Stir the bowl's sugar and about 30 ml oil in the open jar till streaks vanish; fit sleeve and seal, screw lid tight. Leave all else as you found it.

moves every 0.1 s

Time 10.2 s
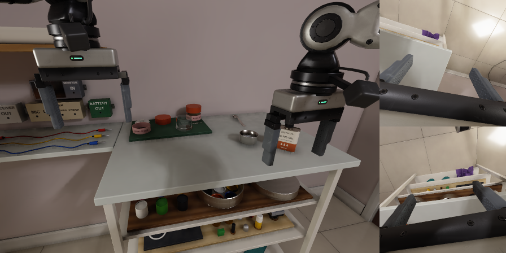C522 R554546322500600500404500473110e607492272 L458530327500600500404500473110e426488264

hold
B500500497
B500500489
B500500478
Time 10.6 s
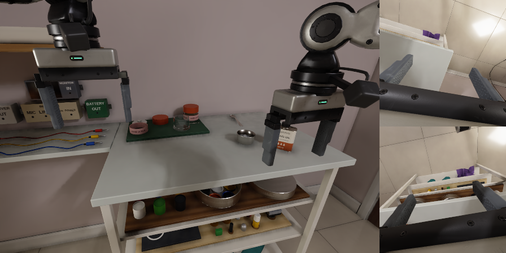C522 R554546321500600500404500473110e606492273 L458530327500600500404500473110e426488263

L501500500 B500500468
R501500500 B500500458
L501500500 B500500449
B500500441
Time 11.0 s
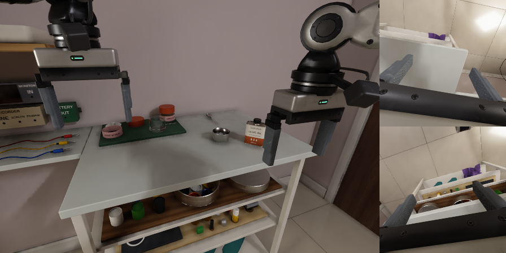C522 R554546321500600500404500473110e605492275 L458530327500600500404500473110e425488262

R501500499 L501500500 B500500434
B500500429
B500500425
B500500423
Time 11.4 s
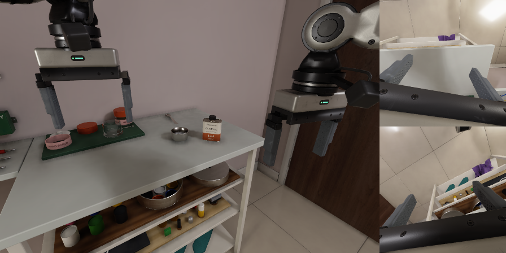C522 R554546321500600500404500473110e605492275 L458530327500600500404500473110e425488261

B500500422
B500500423
B500500425
B500500429
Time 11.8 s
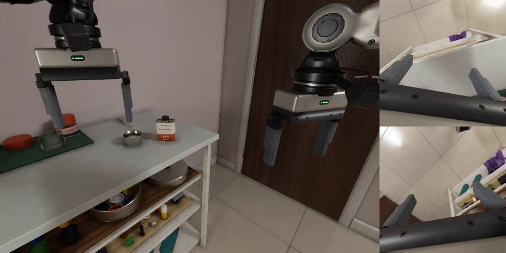C522 R554546321500600500404500473110e605492275 L458530327500600500404500473110e425488262

B500500434
B500500441
B500500449
B500500457
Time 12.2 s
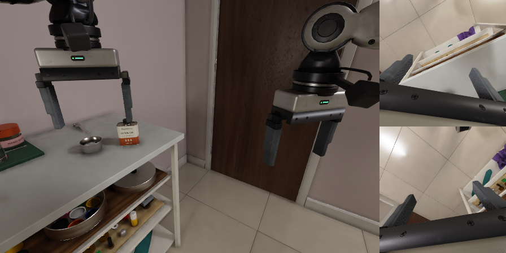C522 R554546321500600500404500473110e606492274 L458530327500600500404500473110e426488262

R499500501 B500500467
L499500500 B500500477
R499500500 B500500488
R499500500 L499500500 B503500500
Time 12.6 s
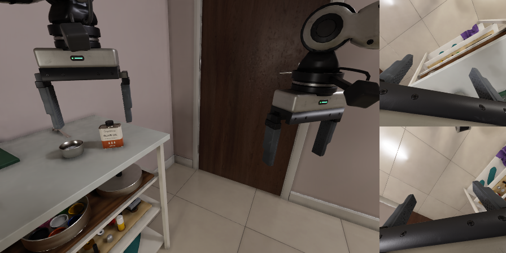C522 R554546321500600500404500473110e607492272 L458530327500600500404500473110e426488264

B511500512
B522500525
L498501501 B534501537
R499500501 B545502548
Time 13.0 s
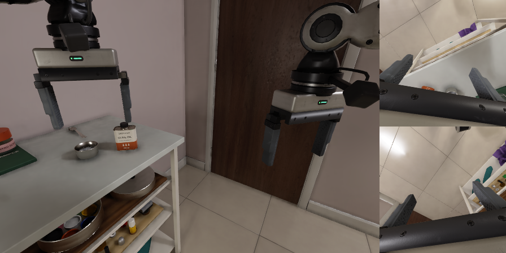C522 R554546322500600500404500473110e608492268 L458530327500600500404500473110e427488263

R498500501 B553503556
B559503563
B563504567
L499500500 B564504570
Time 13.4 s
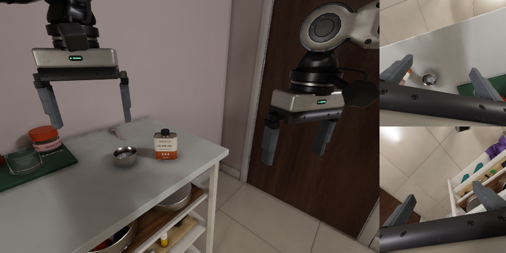C522 R553546322500600500404500473110e609492266 L458530327500600500404500473110e428488262

B563504569
B561504566
R500500500 B556504560
B548503552
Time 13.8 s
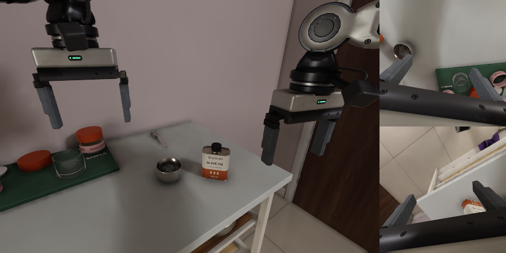C523 R553546322500600500404500473110e608492268 L458530327500600500404500473110e428488262

B539502543
L501499499 B529501532
R501500499 B518500520
L502499499
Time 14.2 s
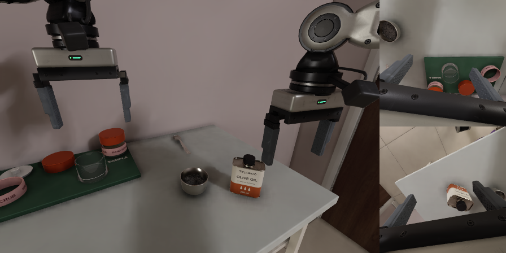C522 R554546322500600500404500473110e607492272 L458530327500600500404500473110e426488263

R502499498
hold
hold
L500501501
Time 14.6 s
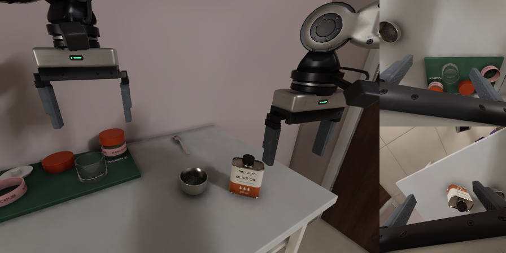C522 R554546321500600500404500473110e607492272 L458530327500600500404500473110e426488264

hold
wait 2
R500498500 L500498500
R500492500e500492500 L500491500e500491500
R500483500e500483500 L500483500e500482500
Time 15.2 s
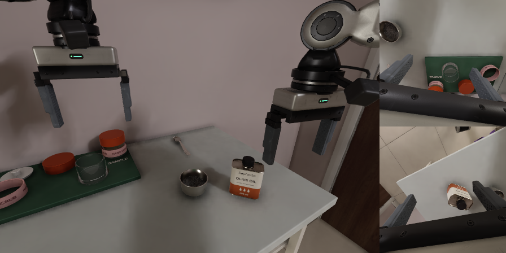C522 R554545321500600500404500473110e607493272 L458529327500600500404500473110e426489264

R500477500e500478500 L500477500e500478500
R500474500e499477499 L500474500e502478500
R500475500e499478499 L500475500e501479500
R500479500e500479500 L500480500e500480500
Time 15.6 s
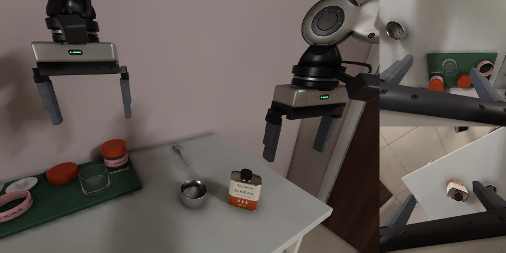C522 R554544321500600500404500472110e606492272 L458528327500600500404500473110e427489264

R500481500e500480500 L500481500e499480500
R500481500e500480500 L500481500e500480500
R500481500e500480500 L500481500e500480500
R500485500e501481501 L500485500e498481500
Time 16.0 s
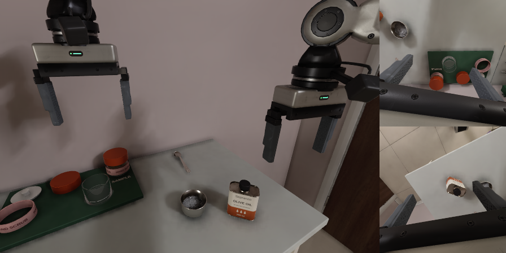C522 R554544322500600500404500473110e606492272 L458528327500600500404500473110e427489264

R500493500e501489501 L500493500e497487500
hold
hold
L500499500
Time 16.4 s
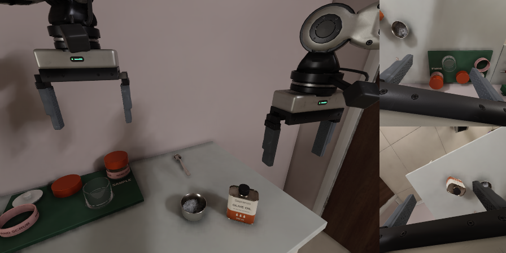C522 R554546321500600500404500473110e607492272 L458530327500600500404500473110e426488264

hold
hold
R501500501
R502500504503499501500
R504500510506497501500e503500495
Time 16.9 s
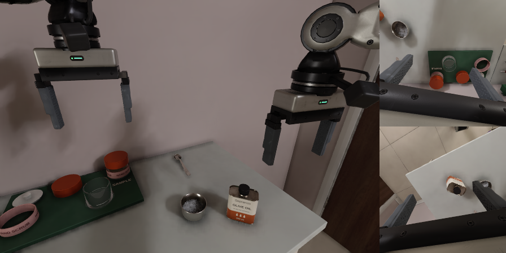C522 R554546322499600502404500472110e607492272 L458530327500600500404500473110e426488264

R506500515509495502500e503499492
R508499521512494502500e506501490
R511497526515492502500e509504489
R514495530518489502500e510504486
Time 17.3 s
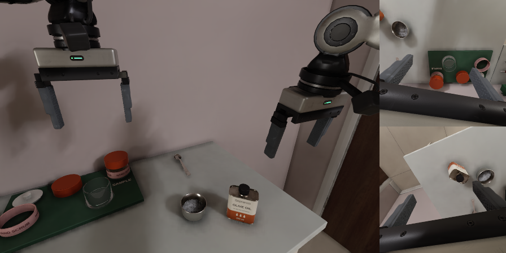C522 R558545331495598519407503463110e610493268 L458530327500600500404500473110e426488264

R517493533522487501500e511506483
R519489536525485498500e513508482
R520485537527483496500e513510483
R521482536529481493500e514512482
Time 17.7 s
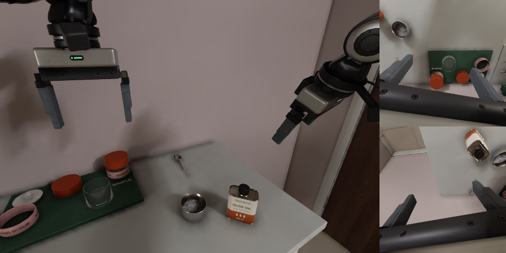C522 R566541347489585551418521447110e615496261 L458530327500600500404500473110e426488264

R520479533531480490500e514514481
R518476530533478487500e514516481
R514474525534477484500e513518483
R509473519535477481500e513520485
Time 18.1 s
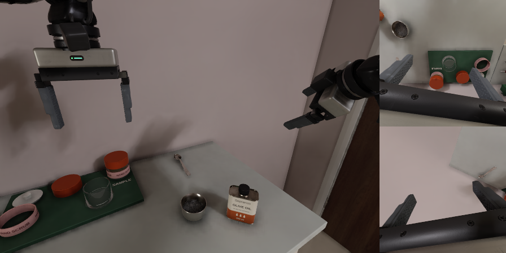C522 R574531360480555581445562444110e621504253 L458530327500600500404500473110e426488264

R502472512537477478500
R496474506537477477500e511524489
R494483501534480476500e510525493
R498496500528486478500e508524497
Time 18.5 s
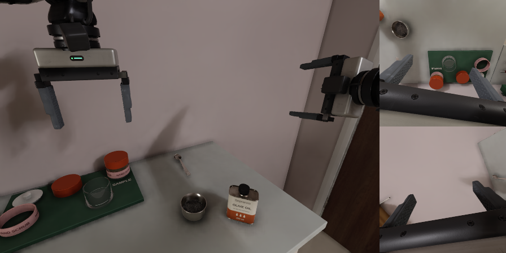C522 R573520363463517591488597477110e626514248 L458530327500600500404500473110e426488264

R500507500523490479500
R497514500520490480500
R491517498519489480500
R487520495518489480500
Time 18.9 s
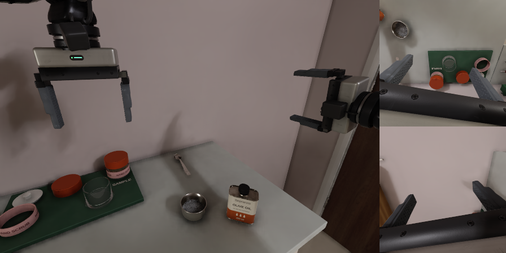C522 R571525362450501587520597510110e628523249 L458530327500600500404500473110e426488264

R483522493516488481500
R482525493514489482500e502515506
R483528494512490484500e502517507
R484527494510490485500e501513507
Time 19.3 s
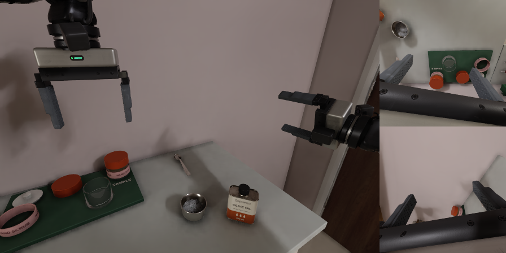C522 R564536359436498577542583536110e629531252 L458530327500600500404500473110e426488264

R485527493507491486500e500509507
R486525493506492488500e500508506
R487522493506493490500e499506507
R489519494505493491500e500505505
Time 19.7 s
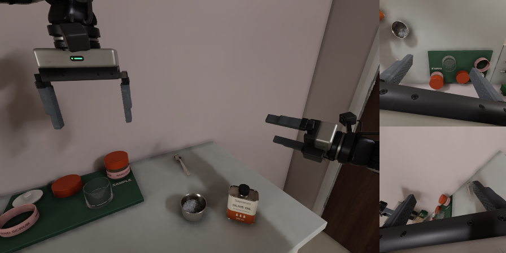C522 R557547356427503569551570551110e629534255 L458530327500600500404500473110e426488264

R492515495504494493500
R494510496502496495500
R497506497501498497500
hold
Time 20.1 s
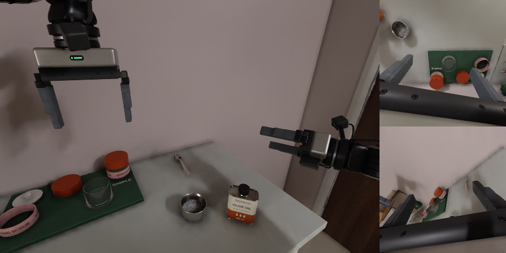C522 R554551355423507564553563557110e629535256 L458530327500600500404500473110e426488264

R500501500
hold
hold
R499506493502498496500
R497514485505494491500
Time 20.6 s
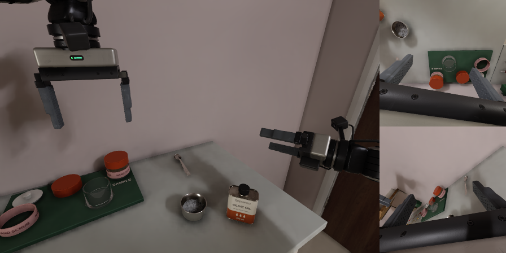C522 R554553353423508563554561558110e629535256 L458530327500600500404500473110e426488264

R495525473509490486500
R494534464513486481460
R495542465515484479460
R495548473515482479470
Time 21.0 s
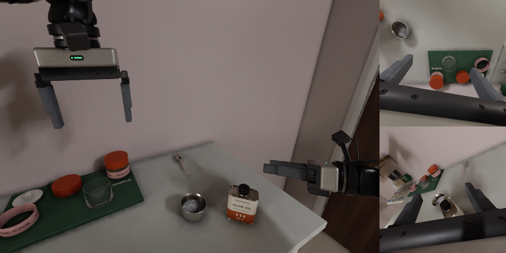C522 R552567340415519550553534577070e630534252 L458530327500600500404500473110e426488264

R497552484516481481500
R498552492515481483500
R499541496511485487500
R500527498507490492500
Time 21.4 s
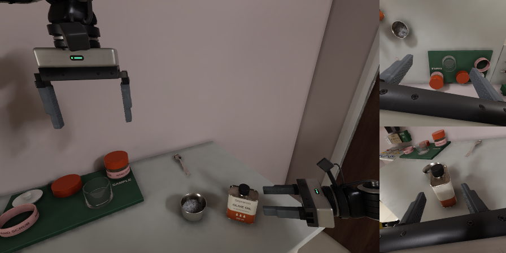C522 R551588335411532532535504593068e628537260 L458530327500600500404500473110e426488264

R500514499504496496500
hold
R500500500500500500500
hold
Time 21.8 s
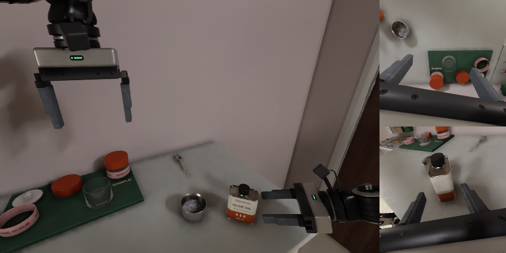C522 R551591335411534530532500595068e628538262 L458530327500600500404500473110e426488264

hold
R494501502
R488504504500499500500
R480507507
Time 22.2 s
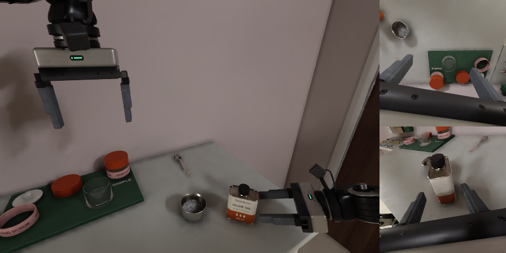C522 R548592336411534529531500595068e627539264 L458530327500600500404500473110e426488264

R475510510500499500500
R475509509500499500500
R480507507500499500500
R488505504
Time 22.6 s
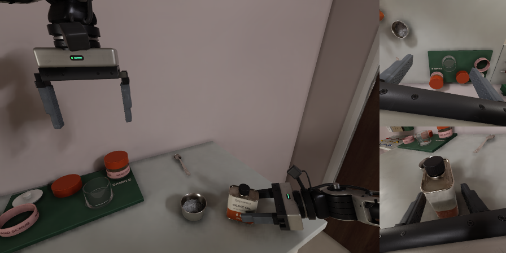C522 R538596340410534528529500596068e624543272 L458530327500600500404500473110e426488264

R495502502
R499500501
R499500501
hold
